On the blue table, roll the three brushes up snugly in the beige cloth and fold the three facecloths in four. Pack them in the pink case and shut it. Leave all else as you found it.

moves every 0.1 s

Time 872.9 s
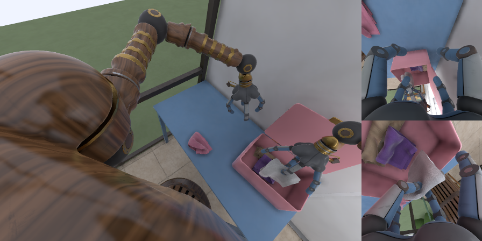C558 R627664281472593475423463447006t500490678i616500677m503515679r384500677e666562202 L593651362530593479520516597109t500564679i564500679m500436679r436500679e472553387 E535558

hold
hold
hold
R495506498500500501500
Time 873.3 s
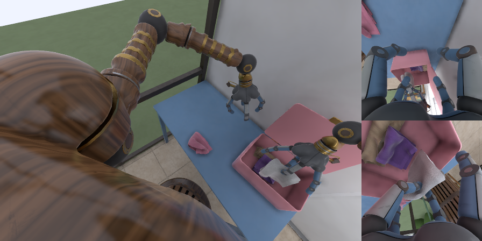C558 R627664281472593475423463447006t500490678i616500677m503515679r384500677e666562202 L593651362530593479520516597109t500564679i564500679m500436679r436500679e472553387 E535558

R491514497499500501500
R490517498499500501500
R491515498499500501500
R491515497499500501500
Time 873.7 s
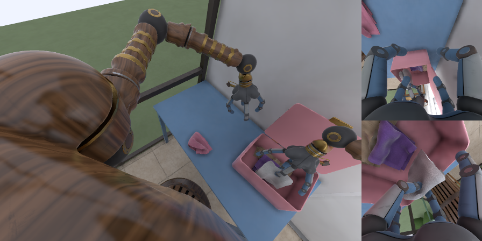C558 R623672280470592474424460448006t500490678i616500677m503515679r384500677e666567204 L593651362530593479520516597109t500564679i564500679m500436679r436500679e472553387 E535558

R492514498499500501500
R493513497
R494511497
R494511498500500501500
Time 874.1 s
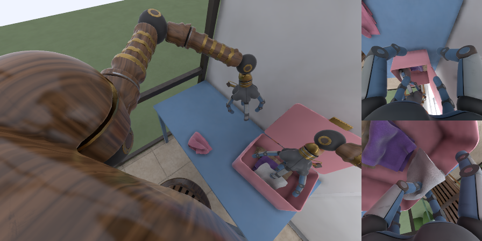C558 R620679279469591473425459448006t500490678i616500677m503515679r384500677e666571205 L593651362530593479520516597109t500564679i564500679m500436679r436500679e472553387 E535558

R494511498
R495510498
R497508499
R499507501499500500500
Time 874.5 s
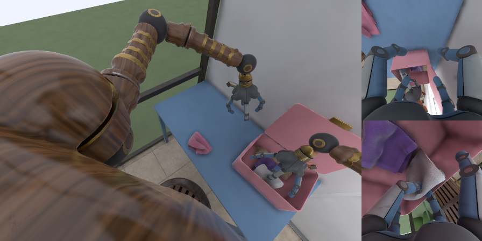C558 R619684279468591473425458448006t500490678i616500677m503515679r384500677e665575206 L593651362530593479520516597109t500564679i564500679m500436679r436500679e472553387 E535558

R500506502
R501505502
R502503502501500499500
R503502503
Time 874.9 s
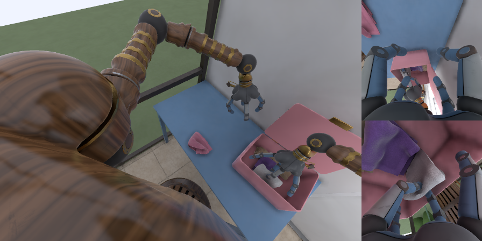C558 R620686280469591472425458448006t500490678i616500677m503515679r384500677e665577207 L593651362530593479520516597109t500564679i564500679m500436679r436500679e472553386 E535558

R504502503501499499500
R504503504
R503502504501499500500
R501500503
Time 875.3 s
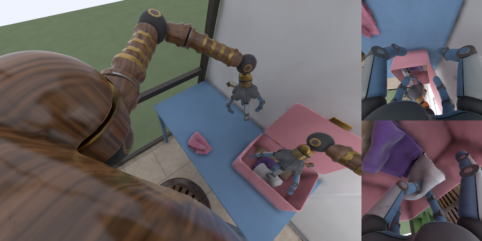C558 R622688281469591473426459447006t500490678i616500677m503515679r384500677e665577208 L593651362530593479520516597109t500564679i564500679m500436679r436500679e472553387 E535558

hold
hold
hold
hold
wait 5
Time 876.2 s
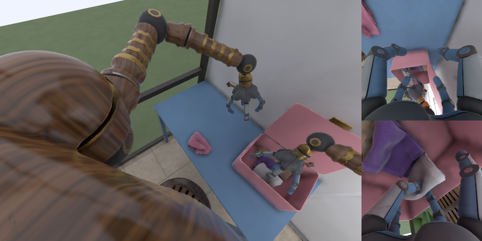C558 R623688282469591473426459446006t500490678i616500677m503515679r384500677e665578209 L593651362530593479520516597109t500564679i564500679m500436679r436500679e472553387 E535558

R501501501501500499500
R503503503
R504504504501499498500
R504504505502499498500
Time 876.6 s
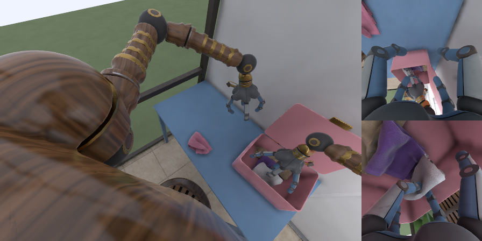C558 R625690283471592474426462445006t500490678i616500677m503515679r384500677e665578209 L593651362530593479520516597109t500564679i564500679m500436679r436500679e472553387 E535558

R504504505502500498500e498510504
R504503504502500498500e498510503
R504503504502499498500e499505504
R504502504503499498500
